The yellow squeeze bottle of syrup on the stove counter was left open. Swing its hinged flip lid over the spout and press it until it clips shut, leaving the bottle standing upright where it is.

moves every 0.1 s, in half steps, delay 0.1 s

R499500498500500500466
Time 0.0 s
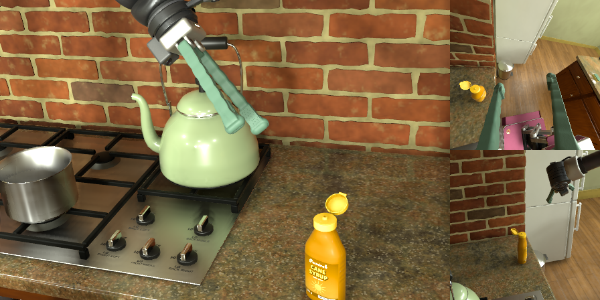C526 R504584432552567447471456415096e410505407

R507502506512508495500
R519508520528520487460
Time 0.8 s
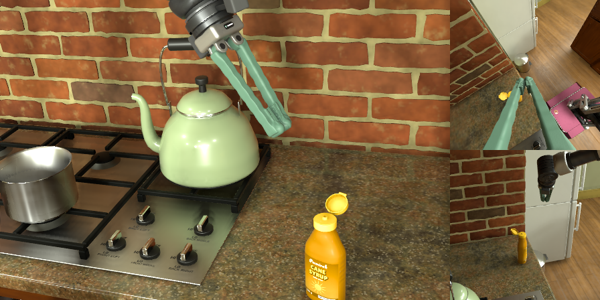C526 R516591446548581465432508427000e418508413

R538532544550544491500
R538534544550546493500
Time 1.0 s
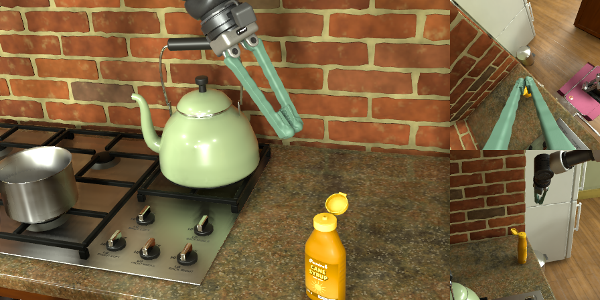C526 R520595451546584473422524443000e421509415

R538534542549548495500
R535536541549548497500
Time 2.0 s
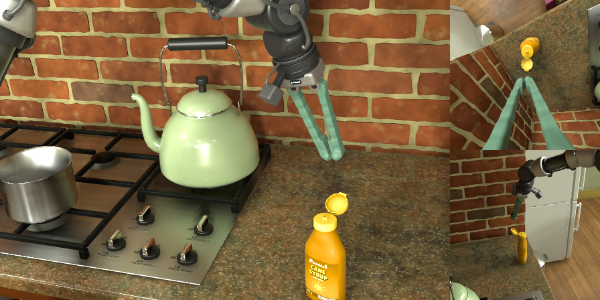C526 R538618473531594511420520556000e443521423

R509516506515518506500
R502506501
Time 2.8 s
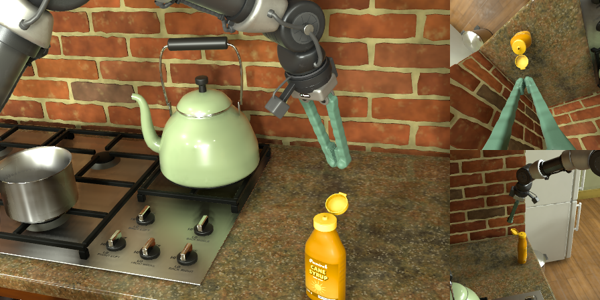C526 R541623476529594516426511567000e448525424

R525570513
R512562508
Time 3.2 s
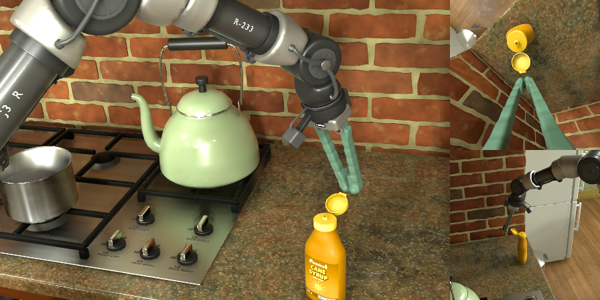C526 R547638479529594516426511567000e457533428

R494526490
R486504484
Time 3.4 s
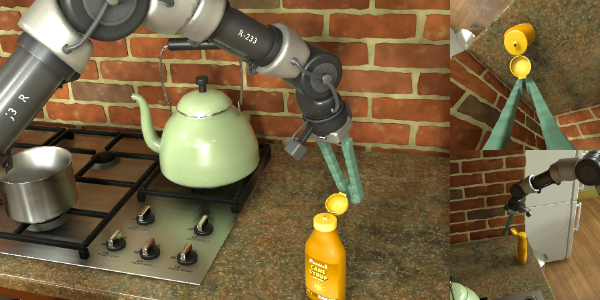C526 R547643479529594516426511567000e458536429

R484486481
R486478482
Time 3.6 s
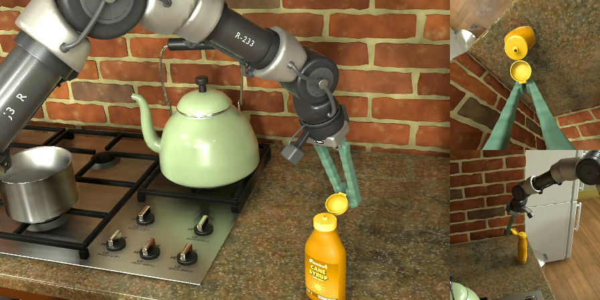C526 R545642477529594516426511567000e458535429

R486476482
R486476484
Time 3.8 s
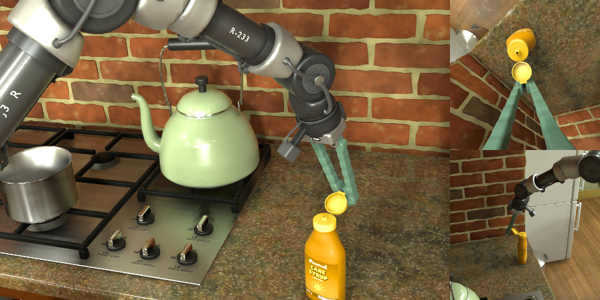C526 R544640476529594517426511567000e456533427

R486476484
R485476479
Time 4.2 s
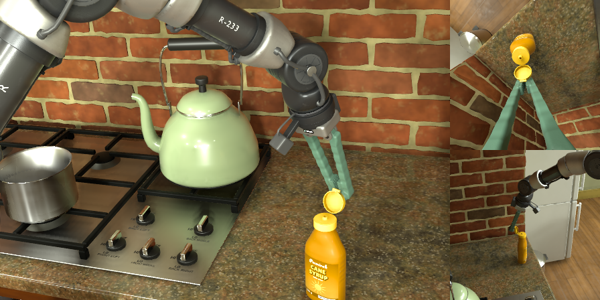C526 R541635472529594516426511567000e453528424

R475484468
R477492471
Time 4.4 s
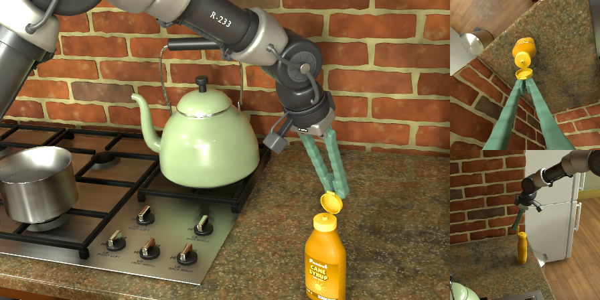C526 R538633469529594516426511567000e450526422

R479496471
R480502474
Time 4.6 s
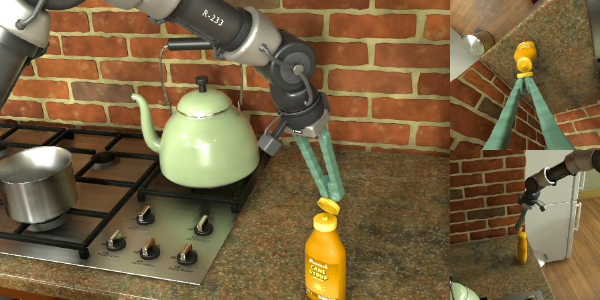C526 R536633467529594516426511567000e448524420

R485506479
R490512483
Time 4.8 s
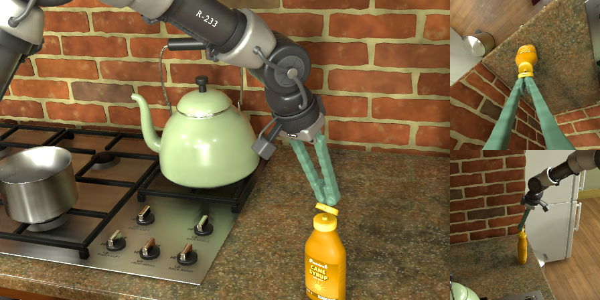C526 R534633464529594516426511567000e447522419

R494514490
R496518493
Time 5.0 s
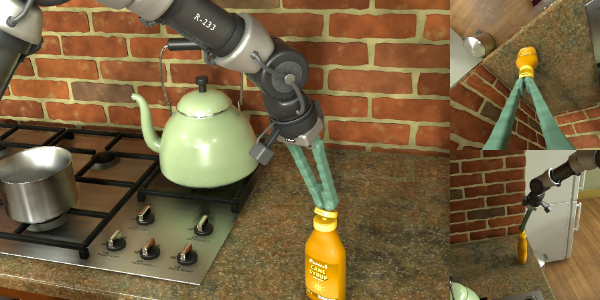C526 R533635463529594516426511567000e447522418

R497522495
R499524498
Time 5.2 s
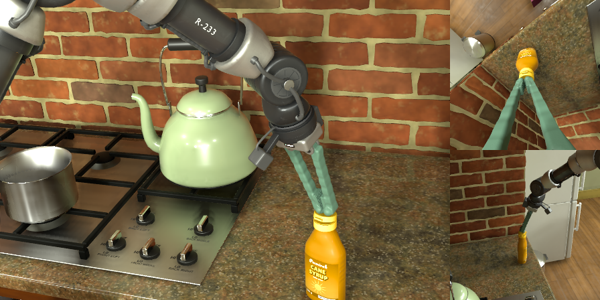C526 R533637463529594516426511567000e447522418

R499526498
R501528498
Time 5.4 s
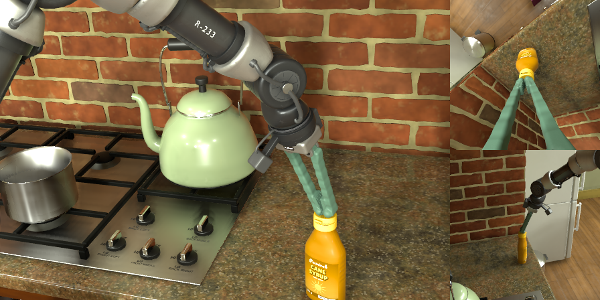C526 R533637463530594517426512567000e448522418

R501528498
hold
hold
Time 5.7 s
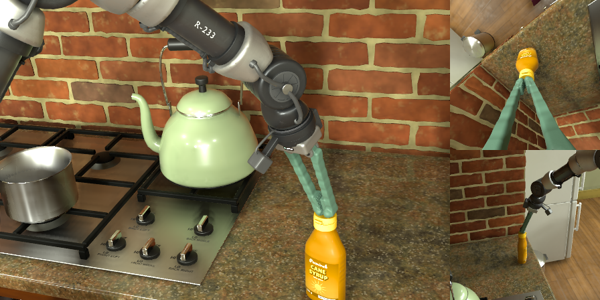C526 R533637463530594517426511567000e448523418

R501534498
R501538498
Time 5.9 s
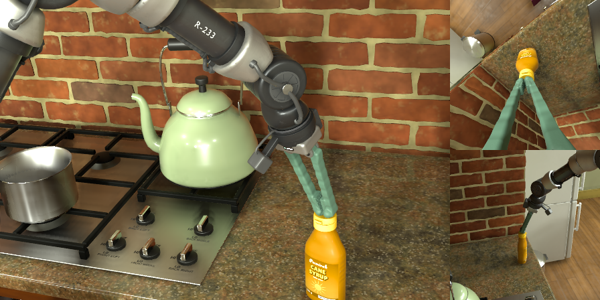C526 R533637463530594517426511567000e448523418

R501536498
hold
R501530498
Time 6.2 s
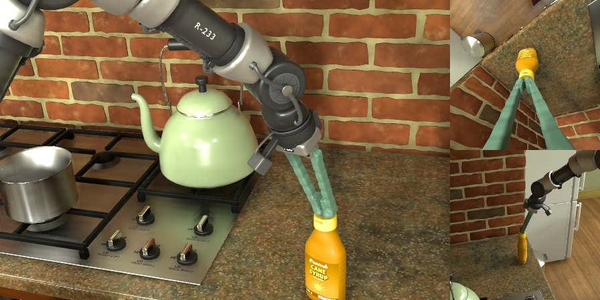C526 R533637463530594517426511567000e448523418

R501524498
hold
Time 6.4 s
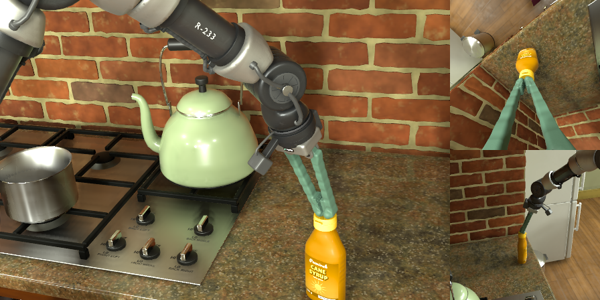C526 R533637463530594517426511567000e448523418

hold
hold
R499504498
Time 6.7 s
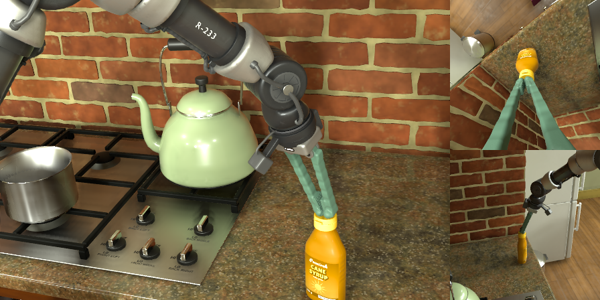C526 R533637463530594517426511567000e448523418

R499484498
R497462495
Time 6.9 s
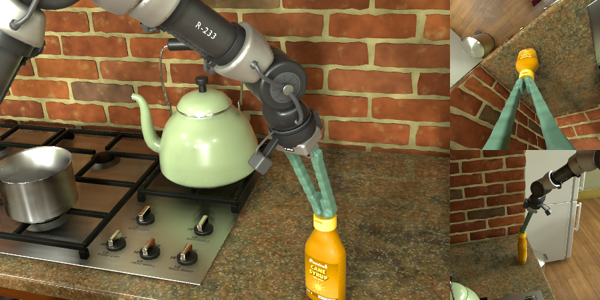C526 R533637463529594517426511567000e448523418

R490446491501500498540
R479442486502500499540
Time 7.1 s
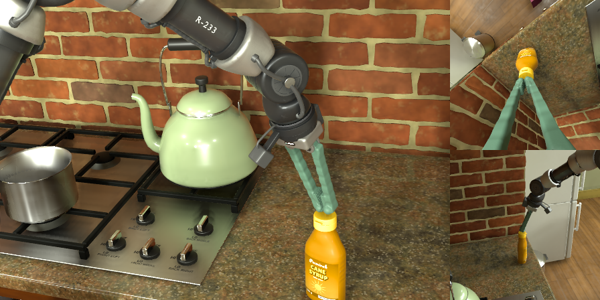C526 R533634463529594516426511567000e446521418

R470442481502500501540
R457448474499500502540
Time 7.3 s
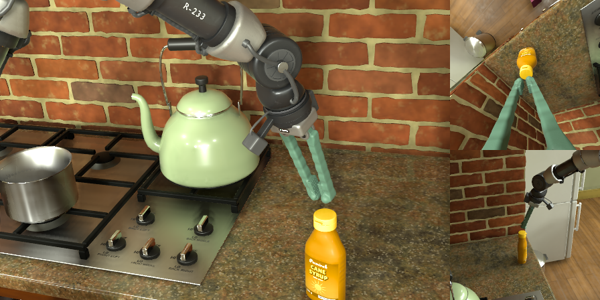C526 R531628462530594517426511567016e442518416

R450458470499500502540
R457472474500500500540
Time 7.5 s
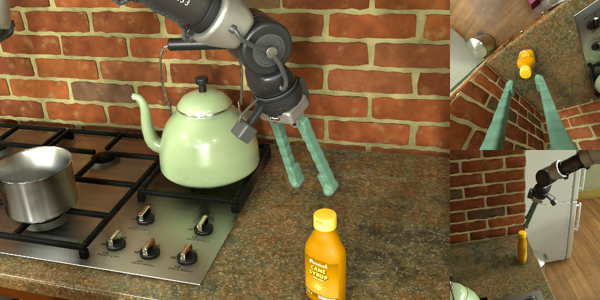C526 R526622459529594517426511567055e437515413

R470482479500500500522
R485492488
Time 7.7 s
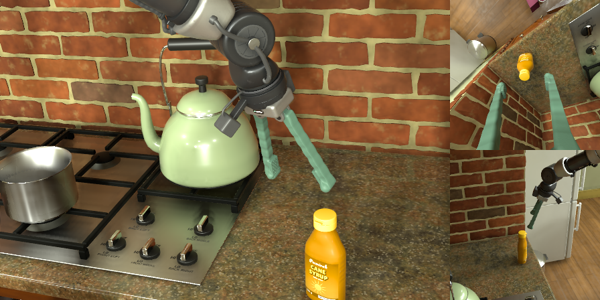C526 R521619457530594517426511567095e432512410

hold
R499500496
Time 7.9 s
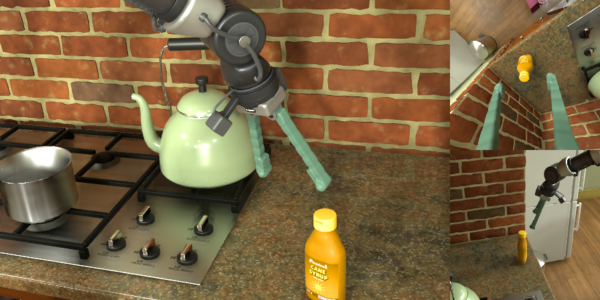C526 R519618456530594517426511567096e430511409

hold
hold
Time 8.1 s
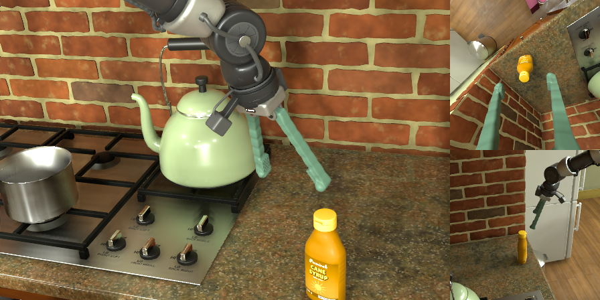C526 R519618456529594517426511567096e430511409

hold
R500500494
R500498492
hold
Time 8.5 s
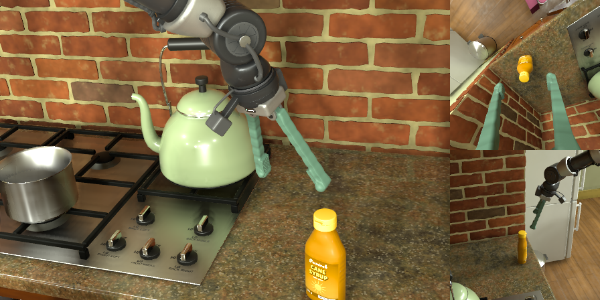C526 R519618456529594517426511567096e430511409

R499498496
hold
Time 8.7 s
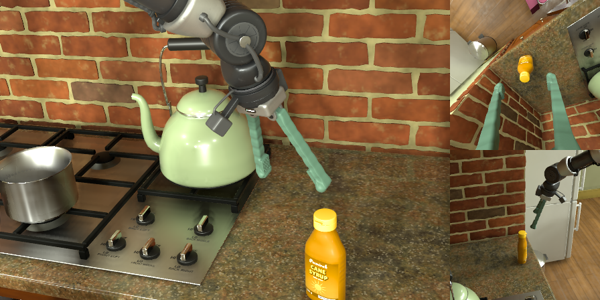C526 R519618455529594517426511567096e430511409

hold
hold
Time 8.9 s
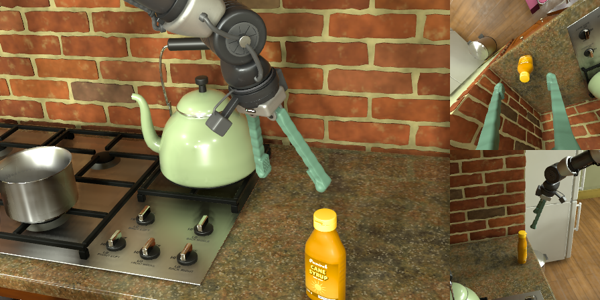C526 R519618455529594517426511567096e430511409

hold
hold
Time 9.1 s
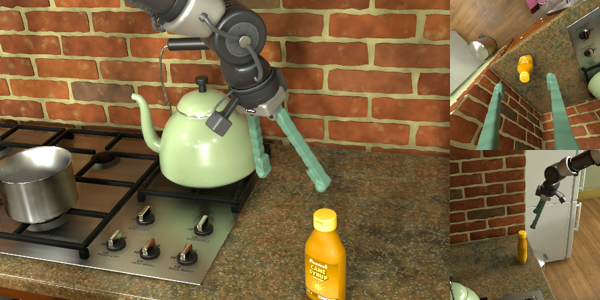C526 R519618455529594517426511567096e430511409

hold
hold
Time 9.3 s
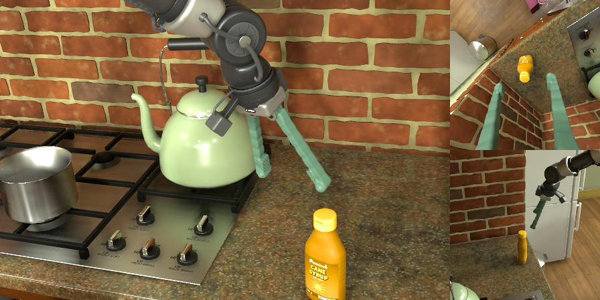C526 R519618455529594517426511567096e430511409

done
